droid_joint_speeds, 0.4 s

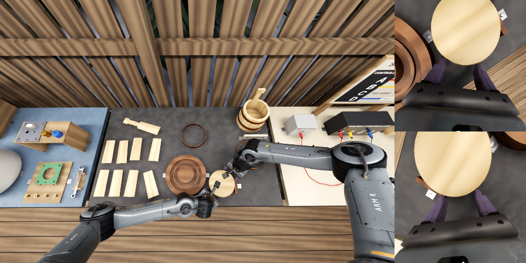R joints 67 34 -120 90 -46 -11 -171, 360 -187 840, -10 10 -99, 71 71 0, 66. L joints 20 17 -86 94 -15 -61 -122, 251 -77 834, 25 -26 -93, -71 -71 1, 67. Torso joints 683. Base. Head 0 66. Camera 219 0 1713, 41 0 -91, 0 -100 0

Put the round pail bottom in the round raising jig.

[0.13, 0.10, 0.06, 0.24, -0.14, -0.02, 0.16, 0.30, -0.09, 0.07, 0.22, 0.26, -0.21, -0.20, -0.03, 0.30, 0.001, 0.000, 0.000, 0.000, 0.00, 0.00]
